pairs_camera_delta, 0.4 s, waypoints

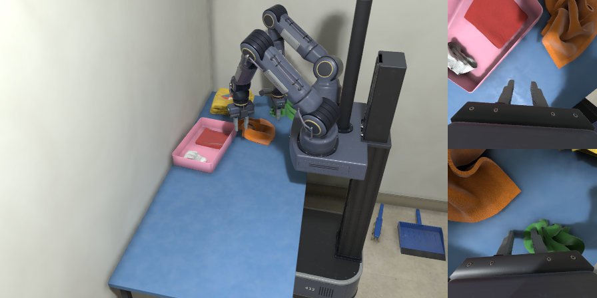R 284 -180 2123, 3 78 62, -15 -61 78, 36. L 78 -100 1799, 3 80 60, 95 -21 24, 35. Base. Camera 1159, -3 -80 -60

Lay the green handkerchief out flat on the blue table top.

R: position x=-1 y=-1 z=+3 rotation rx=+0.8 ry=-0.2 rz=+0.2 grip=-9 | L: position x=+0 y=+0 z=+0 rotation rx=+0.0 ry=+0.1 rz=+0.1 | base forward=+0 left=+0 turn_left=+0.0
